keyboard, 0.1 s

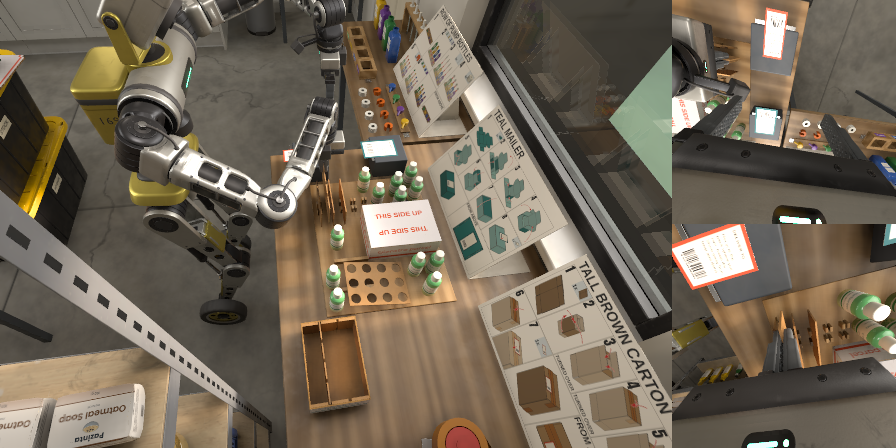R -8 820 741, 0 100 0, 99 0 13, 2. L 2 654 893, 0 100 0, -8 0 100, 110. Base. Camera 948, 3 84 55, 100 -4 0

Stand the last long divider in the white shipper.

R> d2 r11 s19 x2
